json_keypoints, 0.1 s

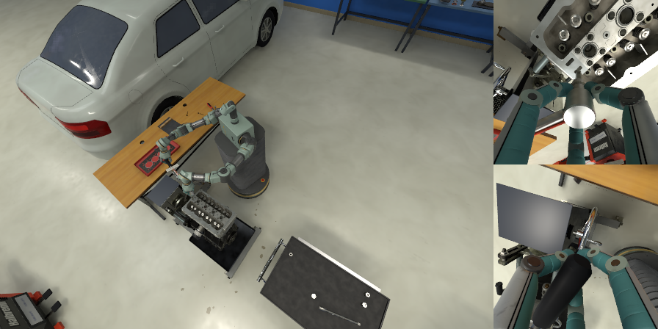R 663 -216 997, 26 -1 -97, -97 -3 -26, 5, tips 0 -10 146, 9 5 147, -9 5 147. L 647 194 1019, 17 5 -98, -4 100 5, 15, tips 0 21 146, 12 -5 145, -11 -6 145. Base. Camera 576 1031 2515, -25 -43 -87, -78 62 -9
{"right": {"points": [632.6, -214.9, 1112.6, 675.2, -216.1, 999.8, 651.3, -216.8, 993.4], "thumb": [0.0, -10.2, 146.4], "index": [9.0, 5.3, 146.8], "middle": [-9.0, 5.3, 146.8]}, "left": {"points": [626.4, 187.5, 1137.3, 646.7, 211.4, 1020.1, 647.9, 176.3, 1018.4], "thumb": [0.0, 20.6, 145.5], "index": [12.2, -5.1, 145.4], "middle": [-11.4, -5.8, 144.9]}, "base": [0.0, 0.0, 0.000]}

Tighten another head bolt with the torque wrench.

{"right": {"points": [632.3, -215.2, 1114.0, 672.6, -216.2, 1000.6, 653.3, -216.7, 995.5], "thumb": [-1.0, -6.4, 145.3], "index": [9.0, 5.3, 146.2], "middle": [-7.3, 0.1, 145.1]}, "left": {"points": [626.3, 187.6, 1138.5, 646.3, 217.0, 1021.7, 648.0, 171.2, 1019.4], "thumb": [1.0, -14.3, 122.5], "index": [-20.6, 19.1, 112.4], "middle": [12.8, 16.0, 122.9]}, "base": [4.6, 1.4, 0.000]}
